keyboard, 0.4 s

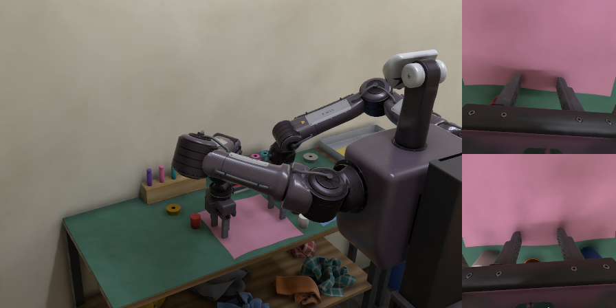R 185 1021 1472, 0 100 0, -50 0 86, 56. L 2 1021 1365, 0 100 0, 50 0 -87, 55. Base. Camera 1038, 2 49 87, 100 -4 0

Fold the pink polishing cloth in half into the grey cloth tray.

R> f3 L> d1 f3
